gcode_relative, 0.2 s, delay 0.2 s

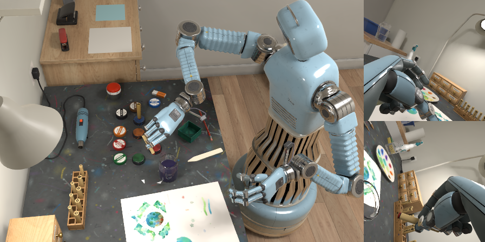R 720 -67 164, 55 -32 -77, 75 59 30, 0, tips 17 74 127, 18 98 128, 7 70 78, -10 62 66, -21 61 58. L 559 225 160, 57 -76 -31, -82 -52 -23, 75, tips 16 -43 128, 26 -135 127, 6 -135 127, -9 -63 71, -21 -61 63. Camera 1113 693 1216, -38 -56 -74, -84 53 4

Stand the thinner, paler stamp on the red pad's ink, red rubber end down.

T1 G91 G1 X-14.4 Y-13.0 Z-5.0 A-6.1 B-3.2 C4.7 S0.0
T2 G91 G1 X0.0 Y-0.1 Z0.0 A0.0 B0.0 C0.0 S75.0
